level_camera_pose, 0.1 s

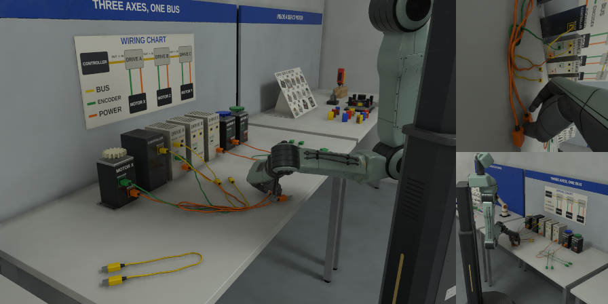R 139 503 1073, 42 73 54, -79 0 62, 14, tips 19 33 149, 21 80 150, 8 52 89, -13 48 80. Base. Camera 521, 0 32 95, 100 0 0
R535626518542573554421500562014t500500500i500500500m500500500r500500500 B500500500

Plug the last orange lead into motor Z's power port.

R535626518542573554421500562006t500506500i500495500m500499500
